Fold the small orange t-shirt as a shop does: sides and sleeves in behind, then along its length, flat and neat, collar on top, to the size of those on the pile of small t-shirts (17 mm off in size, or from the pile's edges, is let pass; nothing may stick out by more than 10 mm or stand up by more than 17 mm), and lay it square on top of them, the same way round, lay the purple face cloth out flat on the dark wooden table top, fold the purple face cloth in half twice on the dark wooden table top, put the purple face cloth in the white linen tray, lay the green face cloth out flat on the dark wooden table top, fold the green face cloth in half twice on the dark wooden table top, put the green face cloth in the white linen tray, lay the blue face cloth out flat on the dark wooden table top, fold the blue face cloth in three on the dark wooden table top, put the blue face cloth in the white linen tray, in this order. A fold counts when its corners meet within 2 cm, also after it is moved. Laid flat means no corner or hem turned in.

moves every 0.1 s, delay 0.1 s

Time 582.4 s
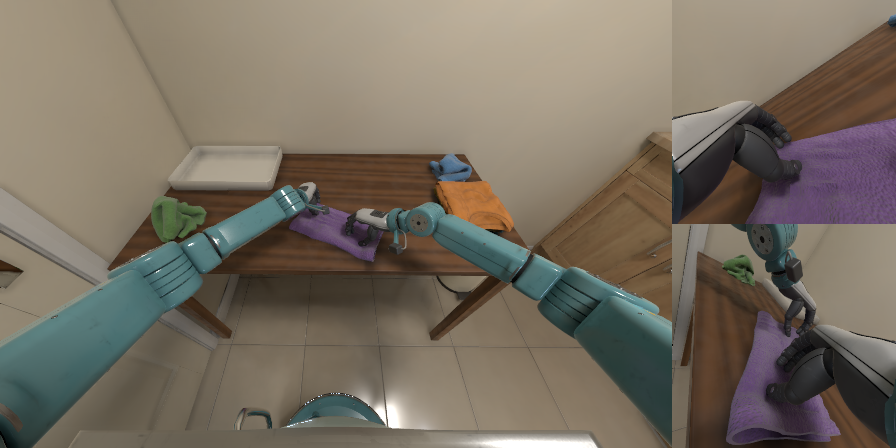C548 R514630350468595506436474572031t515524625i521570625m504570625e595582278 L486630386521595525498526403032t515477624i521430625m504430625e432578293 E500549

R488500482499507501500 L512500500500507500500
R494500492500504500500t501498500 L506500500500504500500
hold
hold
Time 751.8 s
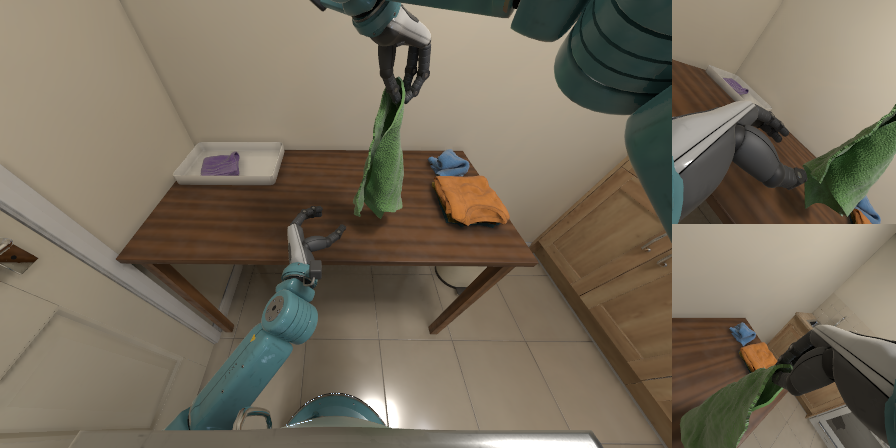C548 R530537364514598512590483539000t516542623i521556625m504555624e550503295 L498592335566512574574503433057t515490624i521417625m504417626e438613234 E500549

R493500510501503500500e475513501 L512497500497491499500e518499511
R494500508501502500500e479511500 L510497500498493500500e517499507
R496500505500502500500e484509500 L507498499499495500500e514499502
hold
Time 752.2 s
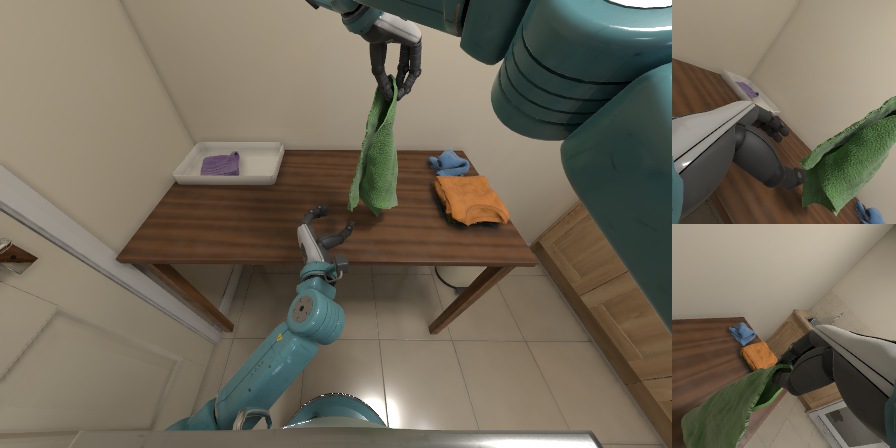C548 R527537367514598511592483535000t516542623i521556625m504555624e541508296 L501590335558514580581500441057t515490624i521417625m504417626e445612237 E500549

hold
hold
hold
hold
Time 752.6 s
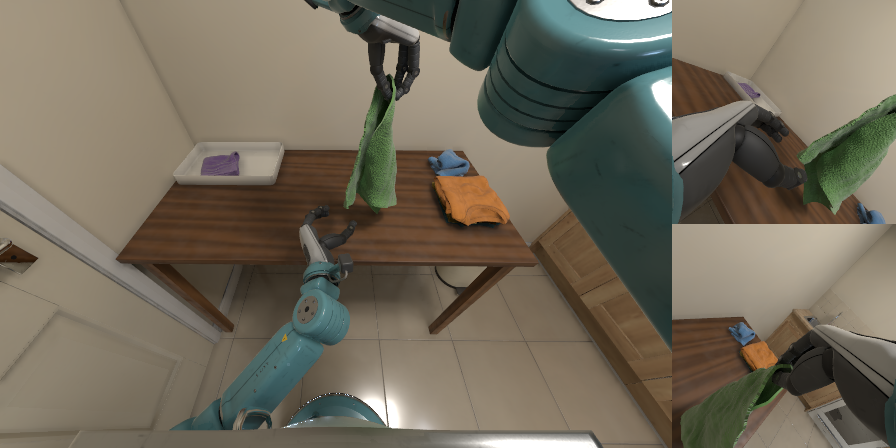C548 R527537367514598511592483535000t516542623i521556625m504555624e540508296 L501590335558514581581500442057t515490624i521417625m504417626e445612237 E500549

hold
hold
hold
hold
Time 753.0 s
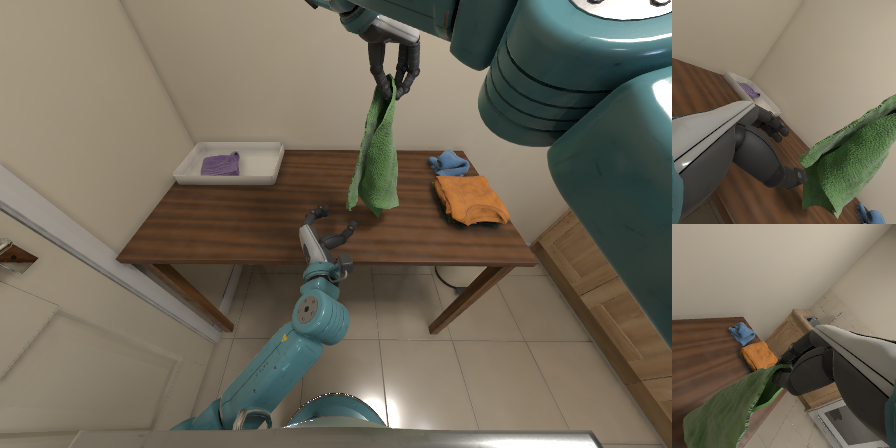C548 R527537367514598511592483535000t516542623i521556625m504555624e540508296 L501590335558514581581500442057t515490624i521417625m504417626e445612237 E500549

hold
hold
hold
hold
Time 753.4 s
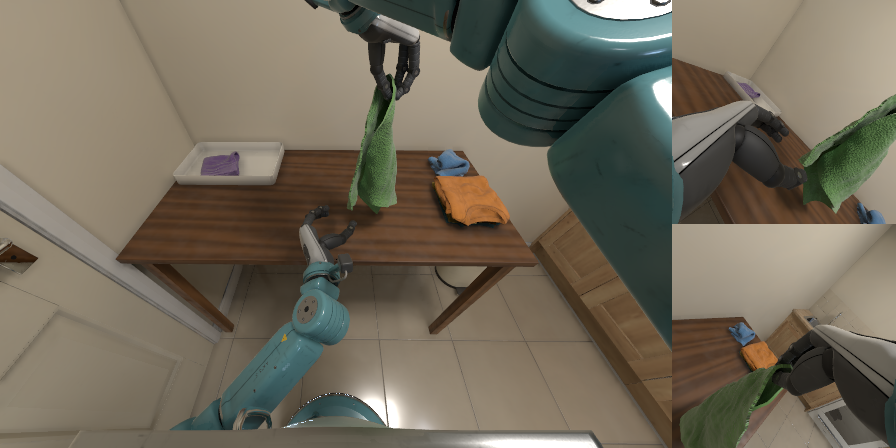C548 R527537367514598511592483535000t516542623i521556625m504555624e540508296 L501590335558514581581500442057t515490624i521417625m504417626e445612237 E500549

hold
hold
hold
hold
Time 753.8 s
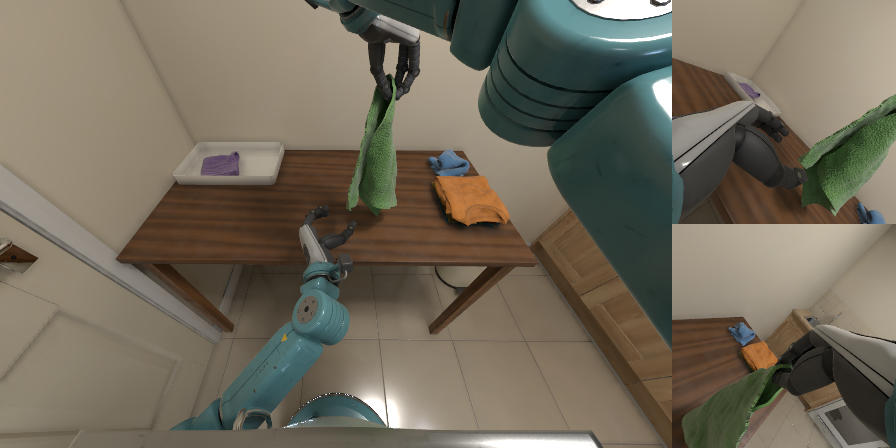C548 R527537367514598511592483535000t516542623i521556625m504555624e540508296 L501590335558514581581500442057t515490624i521417625m504417626e445612237 E500549

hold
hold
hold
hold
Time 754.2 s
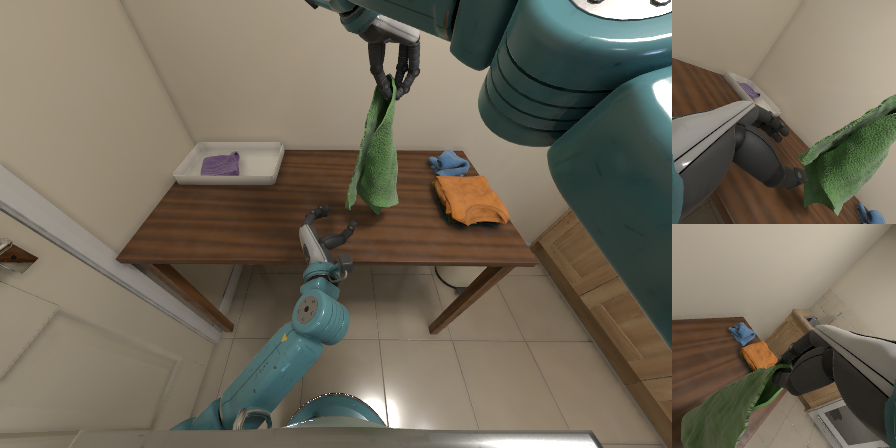C548 R527537367514598511592483535000t516542623i521556625m504555624e540508296 L501590335558514581581500442057t515490624i521417625m504417626e445612237 E500549

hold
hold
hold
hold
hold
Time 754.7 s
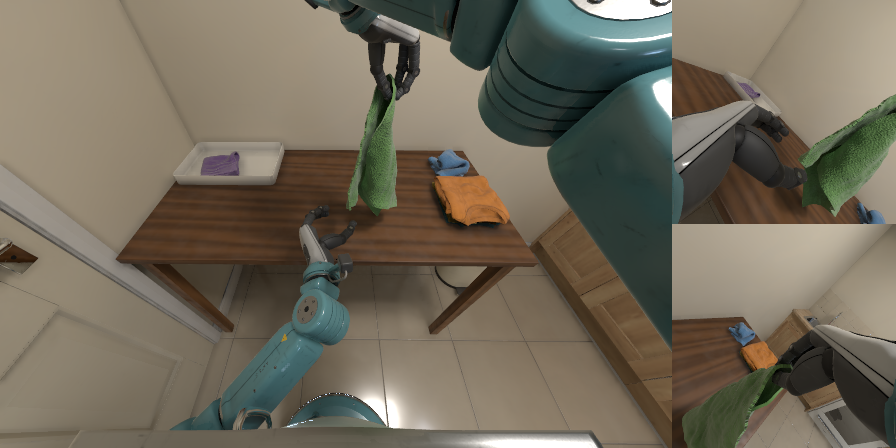C548 R527537367514598511592483535000t516542623i521556625m504555624e540508296 L501590335558514581581500442057t515490624i521417625m504417626e445612237 E500549

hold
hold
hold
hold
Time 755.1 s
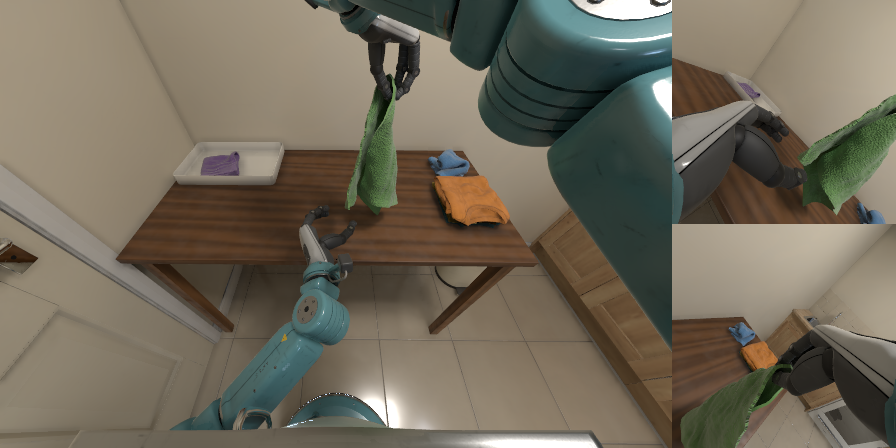C548 R527537367514598511592483535000t516542623i521556625m504555624e540508296 L501590335558514581581500442057t515490624i521417625m504417626e445612237 E500549

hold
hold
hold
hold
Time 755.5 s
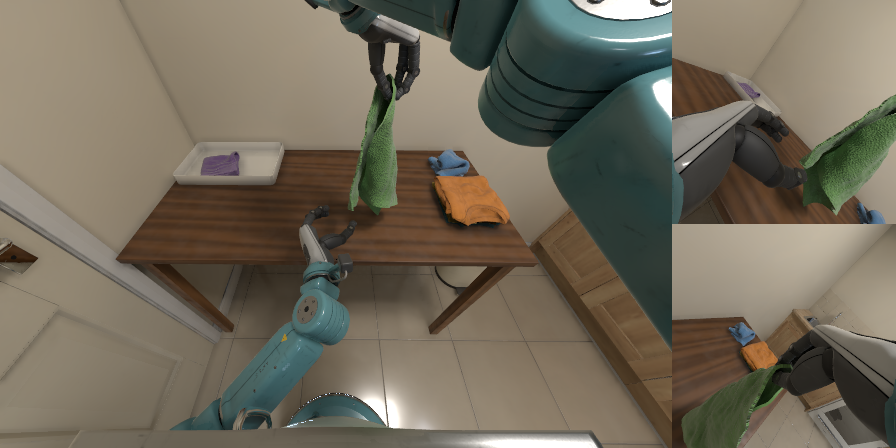C548 R527537367514598511592483535000t516542623i521556625m504555624e540508296 L501590335558514581581500442057t515490624i521417625m504417626e445612237 E500549

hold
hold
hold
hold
